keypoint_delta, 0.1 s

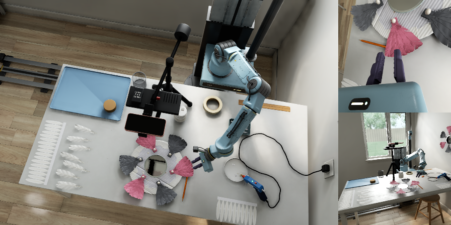R 191 1529 377, -70 67 -26, -21 15 97, 22. Base. Camera 1617, 4 92 40, 100 -4 0

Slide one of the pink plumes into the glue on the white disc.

R448504499504500493498497492
